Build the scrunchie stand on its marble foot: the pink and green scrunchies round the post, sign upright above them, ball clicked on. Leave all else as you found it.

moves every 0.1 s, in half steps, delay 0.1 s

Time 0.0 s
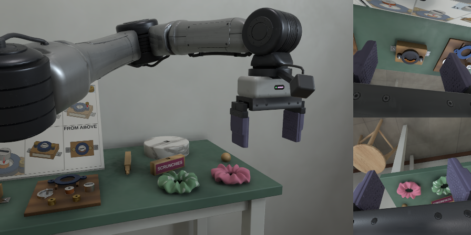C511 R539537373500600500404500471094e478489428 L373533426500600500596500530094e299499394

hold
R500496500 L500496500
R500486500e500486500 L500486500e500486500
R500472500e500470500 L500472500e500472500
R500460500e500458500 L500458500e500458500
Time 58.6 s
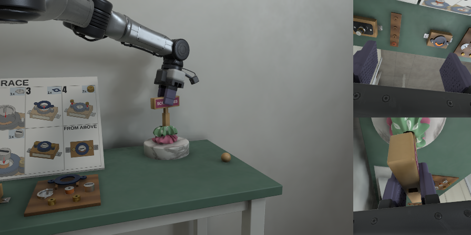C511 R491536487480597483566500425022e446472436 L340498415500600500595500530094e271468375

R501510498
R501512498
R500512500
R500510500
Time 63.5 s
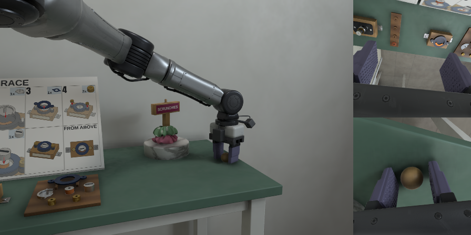C511 R538577463500600500567500425047e471497431 L340498415500600500595500530094e271468375

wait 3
R500500500500500500460
R500500500500500500460
R500500500500500500460
hold
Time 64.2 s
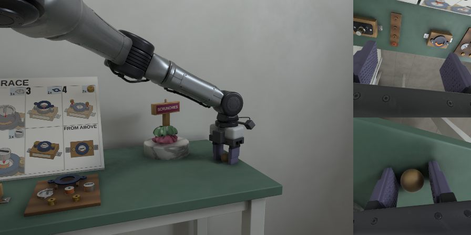C511 R538578463500600500566500425047e471497430 L340498415500600500595500530094e271468375

hold
R500500500500500500462
hold
hold
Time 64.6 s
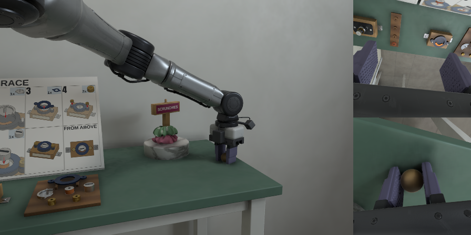C511 R538578463500600500566500425029e471497430 L340498415500600500595500530094e271468375

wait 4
R500488500
R497474501
R491450507
R481430512
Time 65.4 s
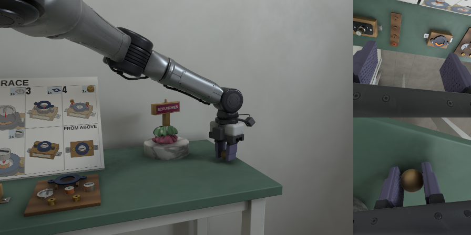C511 R538574462500600500566500425029e471495431 L340498415500600500595500530094e271468375

R465416519
R453412523
R446412528
R440416530
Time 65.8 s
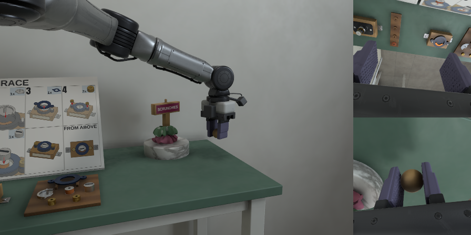C511 R531557467501600500566500425029e462484435 L340498415500600500595500530094e271468375

R437422532
R432424536
R429428537
R426432538
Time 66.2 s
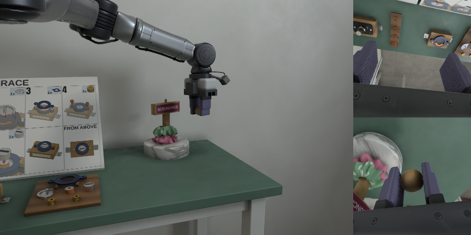C511 R517540474501600500566500425029e449473436 L340498415500600500595500530094e271468375

R424436538e448458494
R420444541
R421462539
R427484536
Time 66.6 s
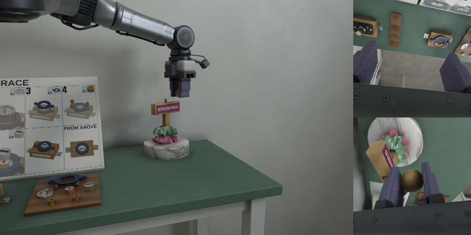C511 R501528482500600500566500425029e438465435 L340498415500600500595500530094e271468375

R448502525
R469512517
R486510508
hold
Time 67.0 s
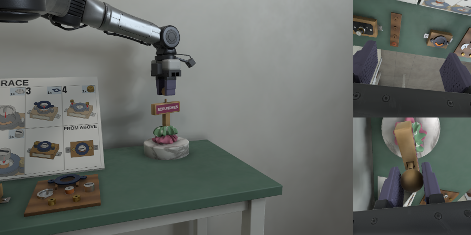C511 R491528487500600500566500425029e431465434 L340498415500600500596500530094e271468375

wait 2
R502502501
R500506500
R500510500
R500512500
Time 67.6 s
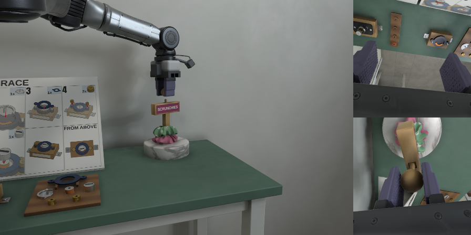C511 R491529487500600500566500425029e431466434 L340498415500600500595500530094e271468375

R500510500
R500510500
R500510500
R500512500
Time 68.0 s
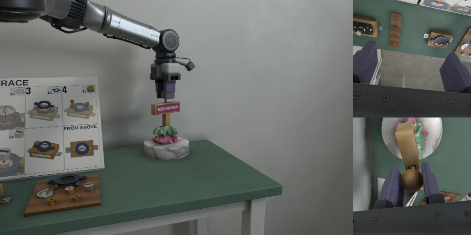C511 R491531487500600500566500425029e431467434 L340498415500600500595500530094e271468375

R500510500
R500510500
R500508500
hold
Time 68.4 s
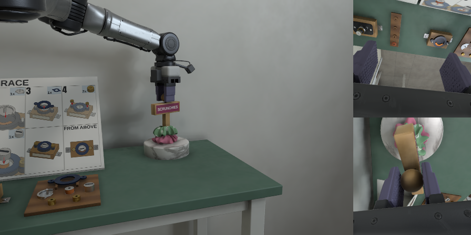C511 R491533487500600500566500425029e431468434 L340498415500600500595500530094e271468375

hold
R500502500
R500506500
R500510500
R498514499
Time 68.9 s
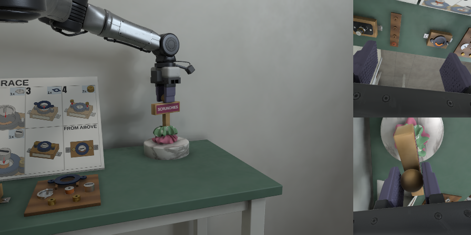C511 R491533487500600500567500425029e431468435 L340498415500600500595500530094e271468375

R499518497
R498520496
R498524496
R498526496
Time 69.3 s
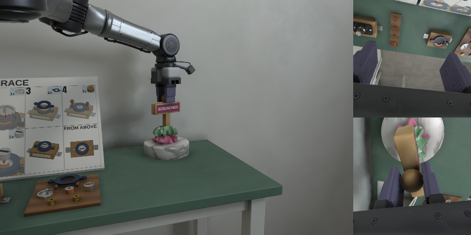C511 R492534488501600500566500425029e432469435 L340498415500600500595500530094e271468375

R497530493
hold
R498502496500500500500
R499500495
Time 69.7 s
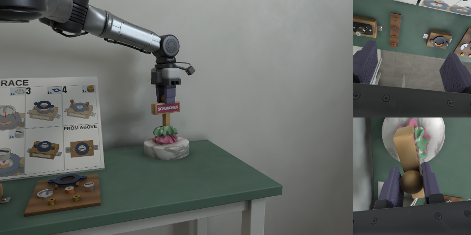C511 R492534488501600501566500425029e431469435 L340498416500600500595500530094e270468375

hold
hold
R500500500497500501500
hold
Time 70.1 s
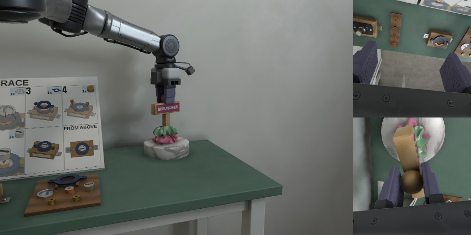C511 R491534488500600501566500425029e431469435 L340498415500600500595500530094e271468375

hold
R499502497
R500502496497500501521
hold
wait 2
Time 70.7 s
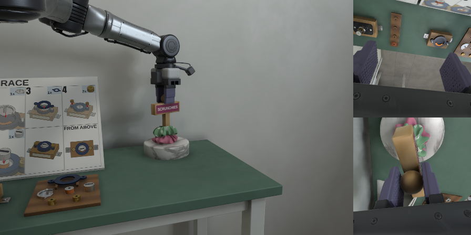C511 R491534487499600500566500425029e432469435 L340498415500600500595500530094e271468375

hold
hold
R500498500
hold
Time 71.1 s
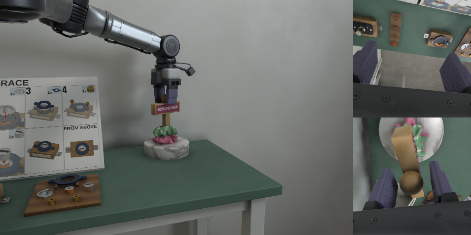C511 R491535487500600499566500425050e432469435 L340498415500600500596500530094e271468375

hold
R500490500
R500478500500500500507
R499458495
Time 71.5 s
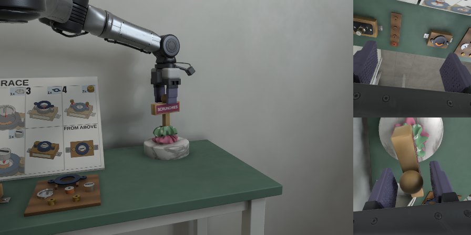C511 R491534487500600499566499425050e432469435 L340498415500600500595500530094e271468375

R497442486500500500518
R488442465
R480456437500500500529
R472474411
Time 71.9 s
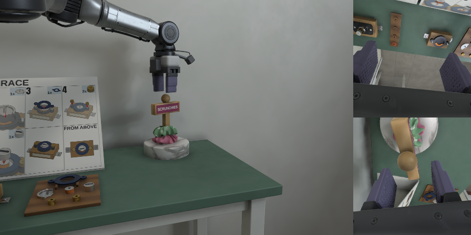C511 R490523483500600499566500425058e428462433 L340498415500600500595500530094e271468375

R468484397500500500522
R467488392
R468490390498500499509
R468490393
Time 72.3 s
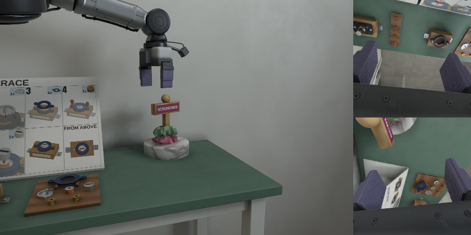C511 R485519466500600500566500425089e413455427 L340498415500600500595500530094e271468375

R468492397e451472466
R475492417e461478472
R484496441e476486481
R491498469
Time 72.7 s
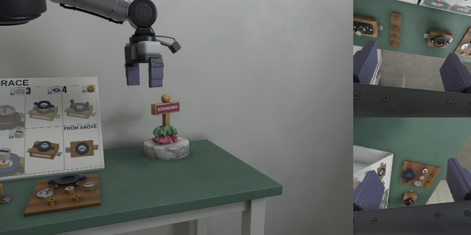C511 R478517443500600500566500425094e402449420 L340498415500600500595500530094e271468375

R496500488
hold
R500500500
hold
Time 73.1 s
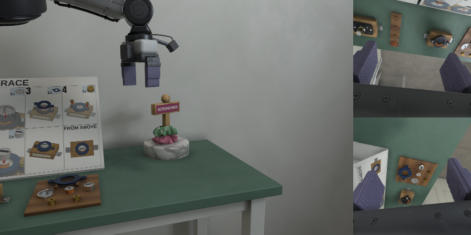C511 R477517439500600499566499425094e400448419 L340498415500600500595500530094e271468375

hold
hold
hold
hold
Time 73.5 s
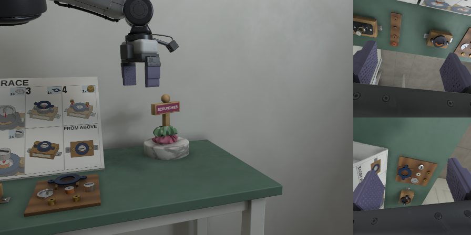C511 R477517439500600499566499425094e400448419 L340498415500600500595500530094e271468375

hold
hold
hold
hold
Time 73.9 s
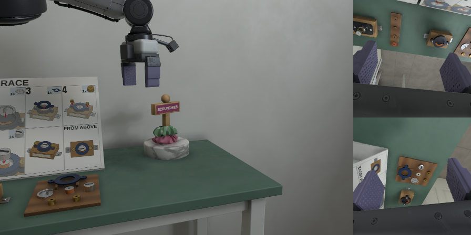C511 R477517439500600499566499425094e400448419 L340498415500600500595500530094e271468375

done
